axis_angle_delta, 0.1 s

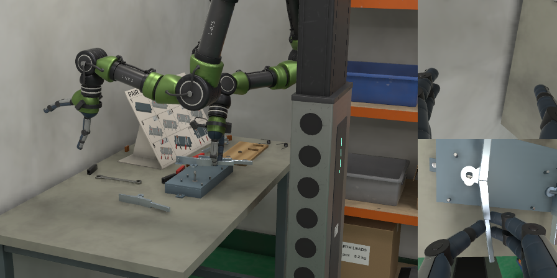R 216 0 902, 9 -14 -99, 23 -96 16, 1, tips 0 -9 144, 12 9 147, -12 9 146. L 621 221 1022, 71 0 -71, -71 0 -71, 126, tips 0 75 145, 12 -74 147, -12 -74 147. Base. Camera -558 1832 1549, 38 -88 -28, -92 -40 0

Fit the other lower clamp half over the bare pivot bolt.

right position: -0.4 0.1 -0.6; rotation: 0.93 0.29 -0.23 0.2; gripper: 0.0; thumb: 0.0 3.3 -2.3; index: 0.0 -3.0 -1.8; middle: 0.0 -2.8 -1.7
left position: 0.1 0.0 0.0
base: 0.0 0.0 0.0
